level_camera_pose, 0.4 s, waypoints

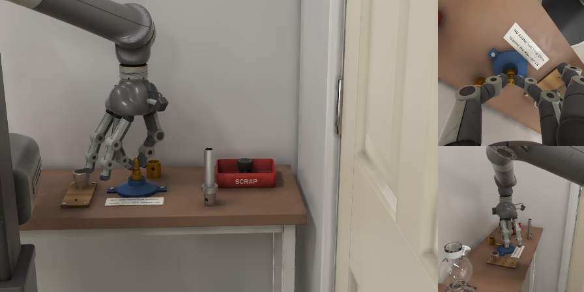R -185 498 1464, -3 100 -2, -76 -3 -65, 7, tips 0 -17 175, 30 94 176, 0 13 177, -30 95 176. Camera 570, 0 31 95, 100 1 0
R454624616497600498424497435007t500500500i500500500m500500500r500500500

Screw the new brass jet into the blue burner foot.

R454624616497600499409497459014t500496500m500504500
